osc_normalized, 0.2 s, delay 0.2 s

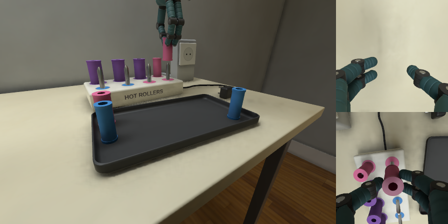R 567 -307 960, -1 -1 -100, -100 9 0, 23, tips 0 -21 145, 12 19 147, -12 20 146. L 454 269 950, 0 -2 -100, 100 0 0, 46, tips 0 32 146, 12 -31 147, -12 -31 147. Base. Head -33 24. Camera 172 -50 939, 77 -50 -41, -55 -84 0

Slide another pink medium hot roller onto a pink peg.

[0.000, -0.005, -0.027, 0.000, 0.000, 0.000, 0.86, 0.000, 0.000, 0.000, 0.000, 0.000, 0.000, 0.000, 0.000, 0.000, 0.000, 0.000, 0.000, 0.000, 0.000, 0.000, 0.27, 0.000, 0.000, 0.000, 0.000, 0.000, 0.000, 0.000, 0.000, 0.000, 0.000, 0.000, 0.000, 0.000, 0.000]
